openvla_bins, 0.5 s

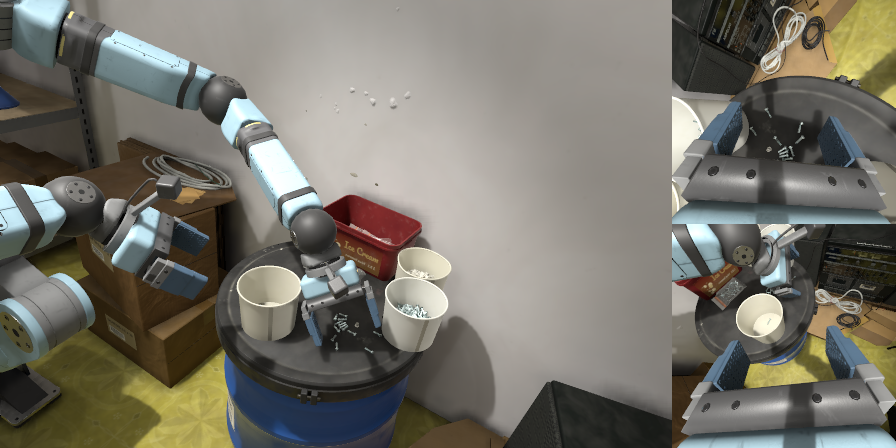R -208 58 626, 74 46 49, 23 51 -83, 94. L 18 176 728, 32 94 10, -95 32 6, 94. Camera 1081, 10 -85 -51

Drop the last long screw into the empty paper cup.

128 128 128 128 128 128 255 144 116 134 165 148 68 253
